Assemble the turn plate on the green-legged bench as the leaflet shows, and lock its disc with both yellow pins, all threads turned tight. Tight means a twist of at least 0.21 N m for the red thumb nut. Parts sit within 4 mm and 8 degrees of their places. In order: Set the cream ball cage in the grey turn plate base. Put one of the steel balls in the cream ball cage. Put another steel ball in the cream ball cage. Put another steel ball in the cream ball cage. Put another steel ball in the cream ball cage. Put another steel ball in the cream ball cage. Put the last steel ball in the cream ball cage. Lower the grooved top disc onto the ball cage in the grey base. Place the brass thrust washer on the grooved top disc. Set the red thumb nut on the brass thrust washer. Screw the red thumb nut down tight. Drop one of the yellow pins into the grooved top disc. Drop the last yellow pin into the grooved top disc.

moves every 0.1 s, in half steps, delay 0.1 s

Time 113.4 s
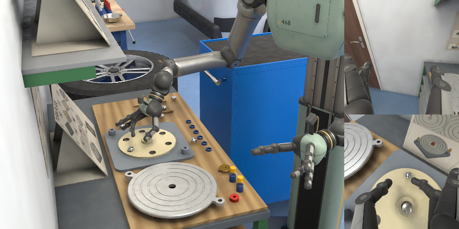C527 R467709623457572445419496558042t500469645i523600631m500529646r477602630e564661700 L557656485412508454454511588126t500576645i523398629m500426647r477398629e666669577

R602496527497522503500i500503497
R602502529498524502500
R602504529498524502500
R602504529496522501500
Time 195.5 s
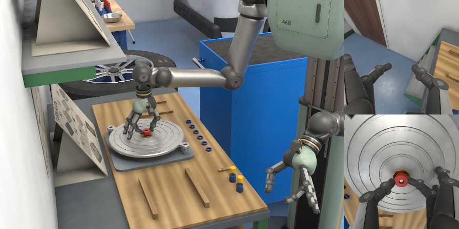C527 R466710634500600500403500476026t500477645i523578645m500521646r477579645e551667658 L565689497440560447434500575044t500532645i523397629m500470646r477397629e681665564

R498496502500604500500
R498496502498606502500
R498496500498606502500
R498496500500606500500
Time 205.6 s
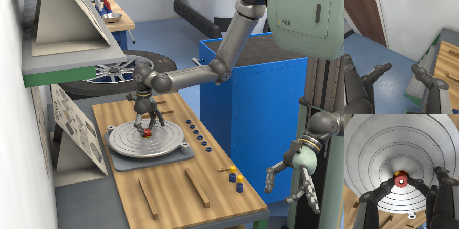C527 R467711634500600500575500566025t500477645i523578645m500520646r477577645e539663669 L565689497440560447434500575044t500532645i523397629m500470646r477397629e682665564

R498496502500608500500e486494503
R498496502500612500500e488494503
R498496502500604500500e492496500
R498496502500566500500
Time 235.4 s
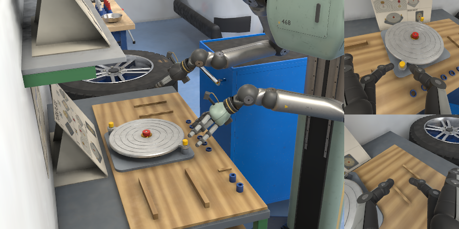C527 R481692706428560534543500590033t500474645i523601631m500524646r477602629e609651705 L518694611421559516519500598033t500527645i523398630m500475646r477398630e649671574

L567448478500514502500r500499499
L552460485500512502500
L534474489500508500500
L519486494r500498498
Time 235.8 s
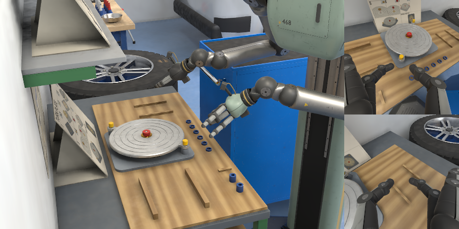C527 R481692706428560534543500590033t500474645i523601631m500524646r477602629e609651705 L528686608422558522527500596033t500527645i523397629m500475646r477399631e658670569

hold
hold
hold
hold
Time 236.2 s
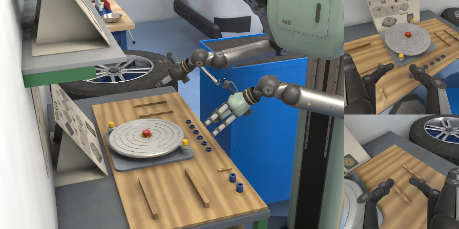C527 R481692706428560534543500590033t500474645i523601631m500524646r477602629e609651705 L530685607422559523528500596033t500527645i523398629m500475646r477399631e659670569

hold
hold
hold
hold
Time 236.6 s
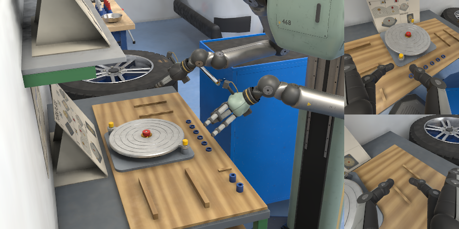C527 R481692706428560534543500590033t500474645i523601631m500524646r477602629e609651705 L530685607422559523528500596033t500527645i523398629m500475646r477399631e659670569

hold
hold
hold
hold
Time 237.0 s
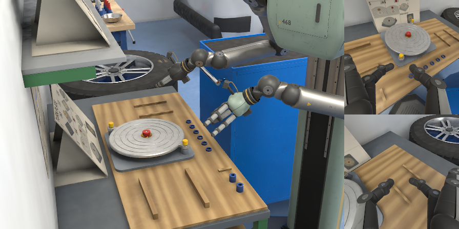C527 R481692706428560534543500590033t500474645i523601631m500524646r477602629e609651705 L530685607422559523528500596033t500527645i523398629m500475646r477399631e659670569

done
